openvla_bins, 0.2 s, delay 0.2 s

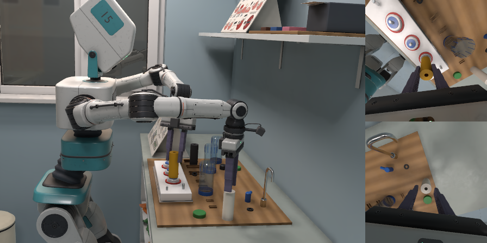R 159 212 1331, -4 97 22, -34 19 -92, 52. L -32 143 1539, -11 99 5, 92 13 -36, 37. Base. Camera 619, 5 -98 -22

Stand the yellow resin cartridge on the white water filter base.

127 143 132 128 128 128 103 128 128 128 128 128 128 96 128 128 128
